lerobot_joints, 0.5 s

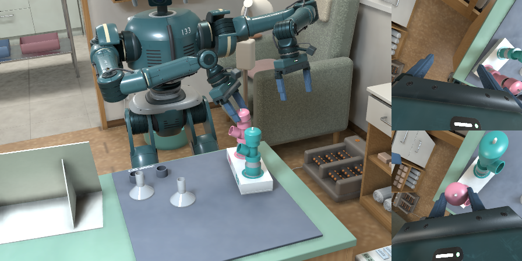R joints 85 5 -80 95 -110 74 47, 438 148 981, 27 42 -86, 70 -70 -12, 49. L joints 135 75 -125 121 -91 84 62, 416 353 1011, 28 9 -96, 32 -95 1, 104. Torso joints 358. Base. Camera 1798 -329 1673, -86 21 -46, 26 96 -6
{"right_j1.pos": 85.2, "right_j2.pos": 4.8, "right_j3.pos": -80.0, "right_j4.pos": 95.1, "right_j5.pos": -110.2, "right_j6.pos": 74.4, "right_j7.pos": 47.4, "right_grip.pos": 44, "left_j1.pos": 134.9, "left_j2.pos": 75.3, "left_j3.pos": -124.6, "left_j4.pos": 121.1, "left_j5.pos": -91.1, "left_j6.pos": 83.9, "left_j7.pos": 62.1, "left_grip.pos": 95, "t1.pos": 358.4, "forward.pos": 0.0, "left.pos": 0.0, "turn_left.pos": 0.0}

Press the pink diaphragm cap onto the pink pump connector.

{"right_j1.pos": 86.1, "right_j2.pos": 1.9, "right_j3.pos": -81.1, "right_j4.pos": 92.4, "right_j5.pos": -109.9, "right_j6.pos": 76.0, "right_j7.pos": 47.3, "right_grip.pos": 35, "left_j1.pos": 134.9, "left_j2.pos": 75.4, "left_j3.pos": -124.6, "left_j4.pos": 121.1, "left_j5.pos": -91.1, "left_j6.pos": 83.9, "left_j7.pos": 62.1, "left_grip.pos": 95, "t1.pos": 358.4, "forward.pos": 0.0, "left.pos": 0.0, "turn_left.pos": 0.0}
